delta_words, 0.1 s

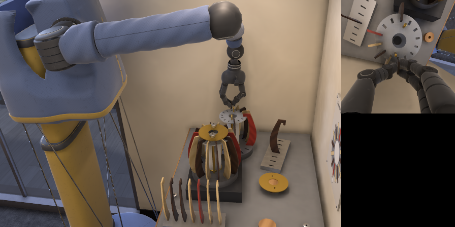R 213 837 1489, -7 100 3, -100 -7 3, 0, tips 0 -11 175, 15 10 177, -15 10 177. Base. Camera 1071, -5 51 86, 100 10 0

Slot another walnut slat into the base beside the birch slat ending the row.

R down 3 tipaway 0t500526485i500478489m500479490 B500500500
